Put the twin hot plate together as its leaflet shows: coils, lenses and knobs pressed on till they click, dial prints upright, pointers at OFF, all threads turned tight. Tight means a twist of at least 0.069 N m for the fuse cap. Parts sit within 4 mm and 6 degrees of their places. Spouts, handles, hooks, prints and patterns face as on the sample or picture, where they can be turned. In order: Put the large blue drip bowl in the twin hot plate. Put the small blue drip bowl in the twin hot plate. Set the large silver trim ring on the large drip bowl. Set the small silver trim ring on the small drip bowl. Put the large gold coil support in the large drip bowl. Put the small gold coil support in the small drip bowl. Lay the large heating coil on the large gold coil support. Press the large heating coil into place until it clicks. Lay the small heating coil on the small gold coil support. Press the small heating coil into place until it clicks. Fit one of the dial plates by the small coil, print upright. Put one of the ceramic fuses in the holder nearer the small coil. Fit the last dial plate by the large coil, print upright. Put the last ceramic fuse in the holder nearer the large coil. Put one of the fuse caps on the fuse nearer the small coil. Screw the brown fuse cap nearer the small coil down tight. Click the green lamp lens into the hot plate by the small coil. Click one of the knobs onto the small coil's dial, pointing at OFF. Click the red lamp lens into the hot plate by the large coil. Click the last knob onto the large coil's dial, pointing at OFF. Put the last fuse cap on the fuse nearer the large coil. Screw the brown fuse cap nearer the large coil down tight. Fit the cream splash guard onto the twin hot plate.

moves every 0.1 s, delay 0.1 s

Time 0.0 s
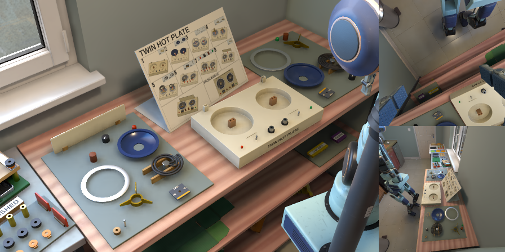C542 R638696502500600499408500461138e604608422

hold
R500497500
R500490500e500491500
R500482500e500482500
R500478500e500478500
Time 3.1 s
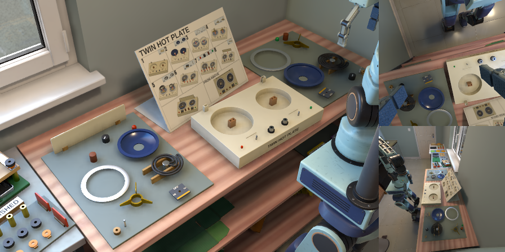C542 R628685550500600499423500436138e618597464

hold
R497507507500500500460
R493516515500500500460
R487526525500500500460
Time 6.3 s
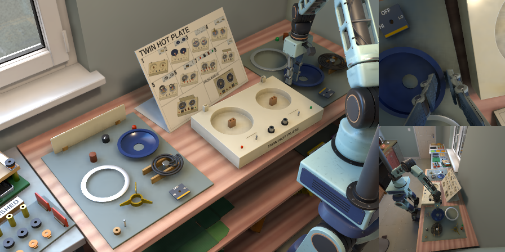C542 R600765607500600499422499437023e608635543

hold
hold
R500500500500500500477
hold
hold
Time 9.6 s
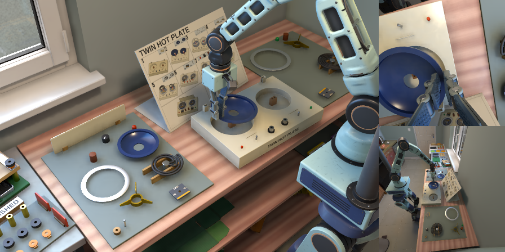C542 R523745531501600500422500437010e576612498

R501506500
hold
hold
hold
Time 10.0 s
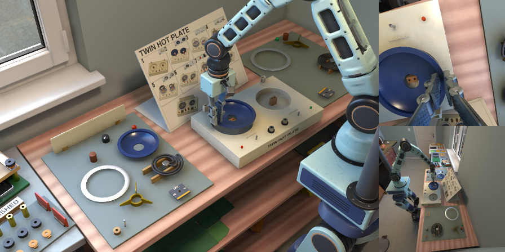C542 R522749530500600500422500437010e574613499

R499502500502500498500
R499505500503500496500
R499508500503500496500
R500508500503500497500
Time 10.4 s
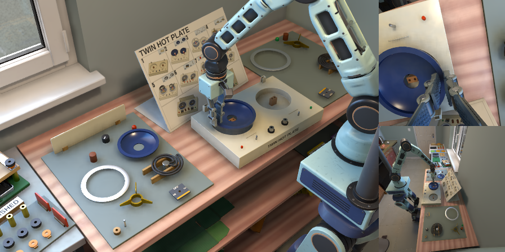C542 R522750530504600502422505437010e572614498

R500509500
R500509500
R500510500
R500510500
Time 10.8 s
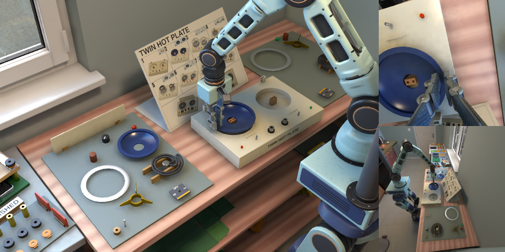C542 R522754530506600504422507437010e568617498

R500506500
R500502500
hold
hold
R500500499500500500510
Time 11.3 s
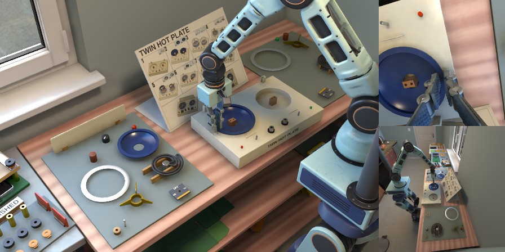C542 R522756530506600504422507437010e567618498

R500500499500500500509
hold
hold
R499496500
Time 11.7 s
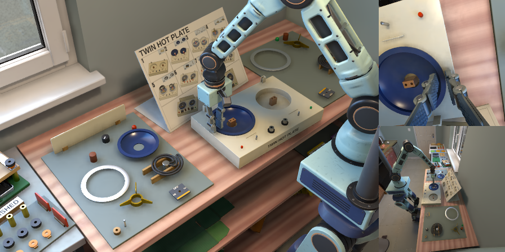C542 R522756530506600504422507437019e567618498

R499488500
R490484500499501501500
R473485500499504501500
R459490500499506501500
